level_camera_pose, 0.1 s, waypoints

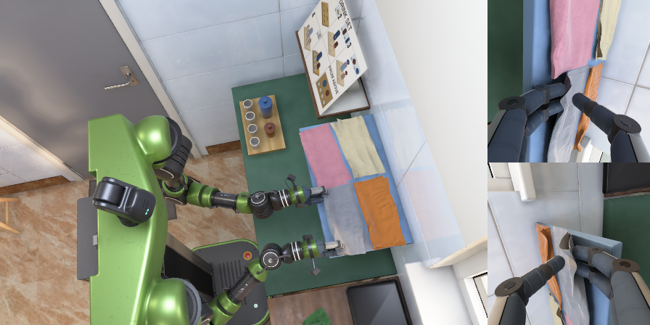R 132 1443 283, 82 55 13, -55 83 -9, 9, tips 0 -13 144, 12 13 146, -12 13 146. L 97 1445 473, 81 56 19, 54 -83 13, 9, tips 0 13 145, 12 -13 146, -12 -13 146. Base. Camera 1825, -12 91 39, 99 13 0
R533861321582555513445583491009t500500500i500500500m500500500 L524861368581556519554417513009t500500500i500500500m500500500 B500500500

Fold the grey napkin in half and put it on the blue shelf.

R532860321582555514446583491026t500491501i500508501m500508501 L523860368581556519554417513023t500507501i500493501m500493501 B500501500
